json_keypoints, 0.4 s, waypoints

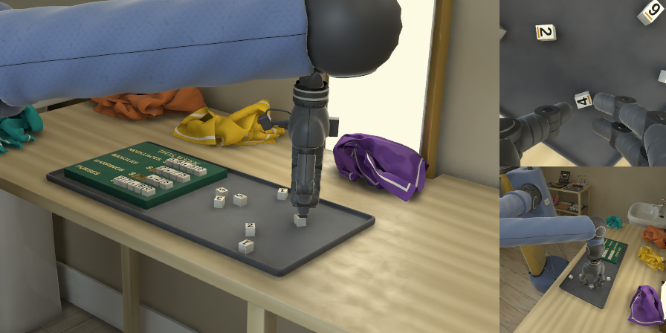R 544 -668 53, 0 1 -100, 98 19 0, 22, tips 0 -23 176, 15 21 178, -15 22 179. Base. Camera -769 -946 629, 90 26 -36, 29 -96 2
{"arm": {"points": [544.3, -669.4, 173.4, 523.0, -672.2, 53.5, 564.7, -664.1, 53.4], "thumb": [0.0, -23.3, 176.3], "index": [15.2, 21.3, 178.1], "middle": [-15.2, 22.1, 178.6]}, "base": [0.0, 0.0, 0.000]}

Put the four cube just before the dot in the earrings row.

{"arm": {"points": [543.9, -669.6, 170.4, 521.2, -673.5, 50.5, 565.4, -665.0, 50.3], "thumb": [0.0, -25.3, 176.3], "index": [15.2, 23.3, 178.0], "middle": [-15.2, 24.1, 177.6]}, "base": [0.0, 0.2, 0.000]}
